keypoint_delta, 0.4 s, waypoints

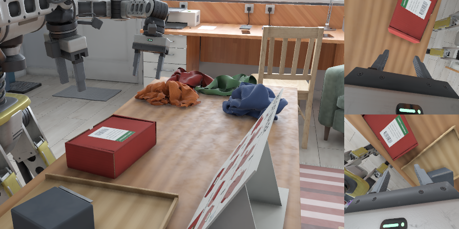R -244 273 941, 6 99 12, 71 5 -70, 66. L -81 333 1246, -15 93 -33, -96 -7 26, 66. Base. Camera 534, 0 35 93, 100 -1 0

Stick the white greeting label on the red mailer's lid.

done
